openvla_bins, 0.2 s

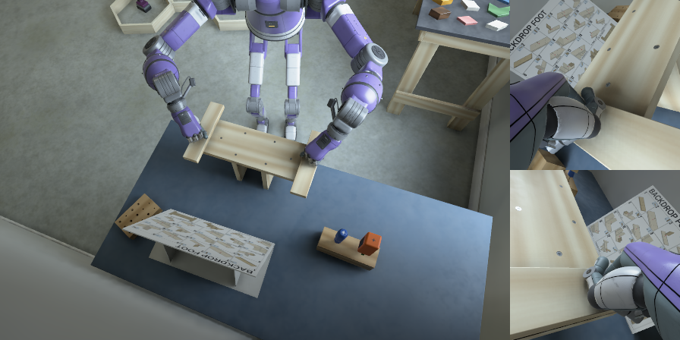R -203 -113 1183, 8 44 89, 48 77 -43, 0, tips 38 80 81, 20 42 64, 6 38 61, -10 38 59. L 199 -37 1118, 6 44 90, 83 -52 20, 0, tips 37 -81 83, 21 -43 64, 5 -40 63, -10 -38 59. Base. Camera 1194, -8 -41 -91

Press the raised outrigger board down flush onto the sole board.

128 128 128 128 128 128 0 126 135 127 128 128 128 128 128 128 128 128 128 128 128 128 128 128 128 0 128 128 128 128 128 128 128 128 128 128 128 128 128 128 128
